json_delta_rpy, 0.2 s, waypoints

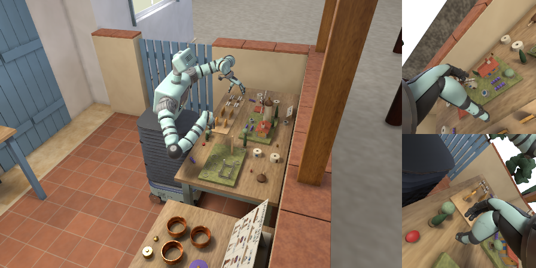R 369 -137 101, 9 6 -99, -5 100 5, 39, tips 12 14 104, 20 64 105, 5 65 105. L 486 70 292, 0 0 -100, -100 0 0, 81, tips 13 10 103, 18 -89 104, 3 -90 105. Base. Camera 797 -1606 1231, -26 75 -60, 95 30 -4

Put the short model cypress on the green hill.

{"right": {"position": {"x": -19.9, "y": -5.0, "z": -1.5}, "rotation": {"roll": -0.2, "pitch": -3.1, "yaw": 23.2}, "thumb": {"thumb_x": 0.1, "thumb_y": -0.3, "thumb_z": 0.0}, "index": {"index_x": 0.0, "index_y": 0.2, "index_z": 0.0}, "middle": {"middle_x": 0.0, "middle_y": 0.2, "middle_z": 0.1}}, "left": {"position": {"x": 0.1, "y": -0.2, "z": -0.3}, "rotation": {"roll": 0.0, "pitch": -0.1, "yaw": 0.0}}}
